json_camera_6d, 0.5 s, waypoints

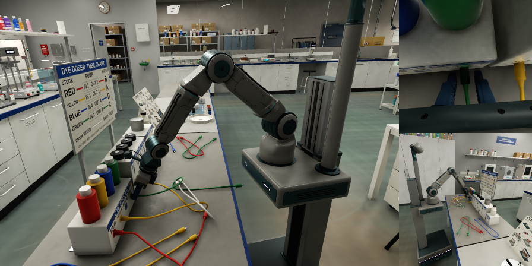R -250 239 922, -43 85 32, 0 -35 94, 28. Base. Camera 599, -3 -94 -35
{"arm": {"position": [-0.250, 0.239, 0.922], "rotation": [-0.903, -0.404, -0.150, 0.001, -0.349, 0.937], "gripper": 0.028}, "base": [0.000, 0.000, 0.000]}

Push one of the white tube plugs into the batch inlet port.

{"arm": {"position": [-0.242, 0.215, 0.916], "rotation": [-0.908, -0.404, -0.113, 0.041, -0.352, 0.935], "gripper": 0.022}, "base": [0.000, 0.000, 0.000]}
